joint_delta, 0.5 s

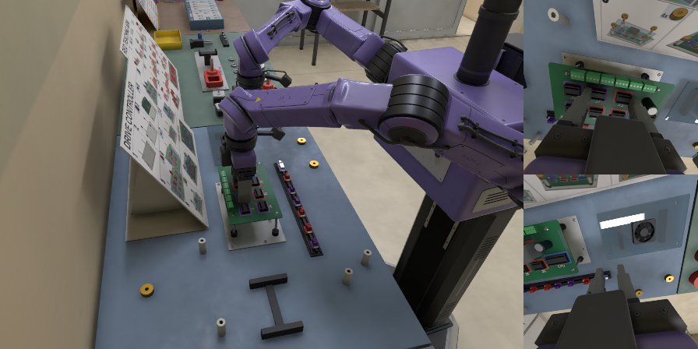R joints 130 66 58 117 -41 -106 85, 441 -280 132, 1 0 -100, -10 -99 0, 25. L joints 122 -16 46 62 -10 -80 70, 518 -101 85, 0 0 -100, -10 -99 0, 69. Torso joints 656. Base. Camera 707 562 696, -26 -72 -64, -95 32 3

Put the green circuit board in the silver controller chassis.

L477492486500482531491490 B500500500
